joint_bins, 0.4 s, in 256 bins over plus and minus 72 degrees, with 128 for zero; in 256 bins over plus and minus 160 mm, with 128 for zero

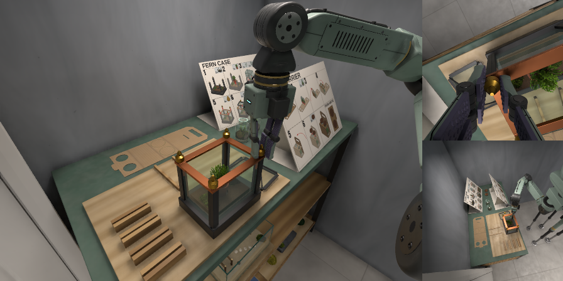R joints 76 105 -61 129 120 -101 -98, 541 -36 177, 0 0 -100, 37 93 0, 17. Torso joints 605. Base. Camera 312 295 444, 66 -53 -53, -63 -77 -1

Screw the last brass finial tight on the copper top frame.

133 137 125 128 132 137 171 0 128 128 128 128
